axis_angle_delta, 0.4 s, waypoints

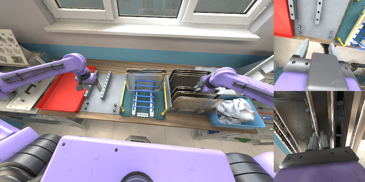R 494 -372 1008, 31 1 -95, -95 -1 -31, 11. L 419 310 1040, 0 0 -100, -1 -100 0, 70. Base. Head 5 58. Camera 119 6 1530, 53 5 -85, 9 -100 0

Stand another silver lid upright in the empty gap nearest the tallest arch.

right position: 0.2 0.5 15.4; rotation: -0.54 -0.17 0.82 0.1; gripper: 0.0
left position: 0.0 0.0 0.0
base: 0.0 0.0 0.0
